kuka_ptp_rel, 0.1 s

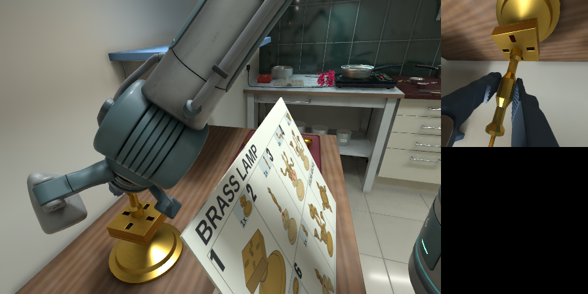R joints -43 45 95 -83 41 125, 651 352 172, 76 -20 -62, 25 97 0, 26. Torso joints 253. Base. Camera 300 524 412, 53 -72 -45, -82 -57 -5

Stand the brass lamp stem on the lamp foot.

PTP_REL {A1 -0.03, A2 0.07, A3 0.02, A4 -0.09, A5 0.11, A6 0.06}
GRIP(50.0)
